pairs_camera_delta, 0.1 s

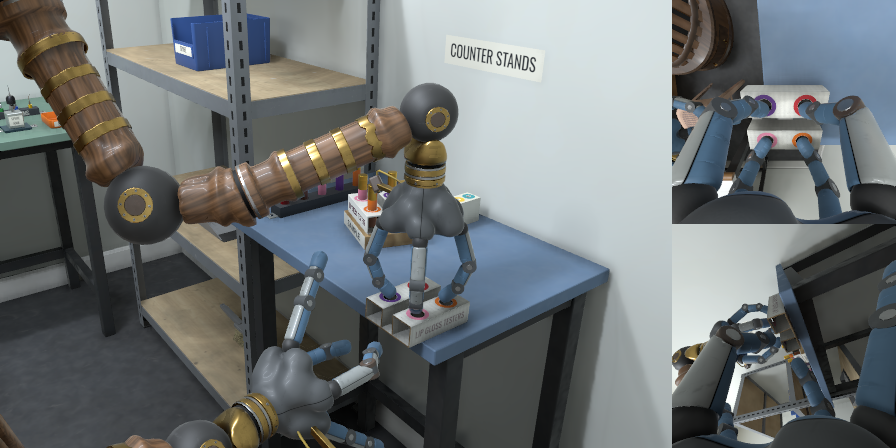R 29 182 941, 67 -30 68, -69 9 72, 40, tips 0 -30 179, 146 0 158, 0 30 179, -146 0 157. L 128 102 1026, -1 91 40, 16 -40 90, 64, tips 0 42 179, 42 0 179, 0 -42 179, -42 0 179. Base. Camera 1366, 0 -91 -40

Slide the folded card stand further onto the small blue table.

R: position x=+0 y=+0 z=+0 grip=+1 thumb thumb_x=+0 thumb_y=+1 thumb_z=+0 index index_x=-1 index_y=+0 index_z=+0 middle middle_x=+0 middle_y=+0 middle_z=+0 ring ring_x=+1 ring_y=+0 ring_z=+0 | L: position x=+3 y=+5 z=+8 rotation rx=+0.0 ry=+0.0 rz=-0.2 grip=+1 thumb thumb_x=+0 thumb_y=+0 thumb_z=+0 index index_x=+0 index_y=+0 index_z=+0 middle middle_x=+0 middle_y=+0 middle_z=+0 ring ring_x=+0 ring_y=+0 ring_z=+0 | base forward=+0 left=+0 turn_left=+0.0
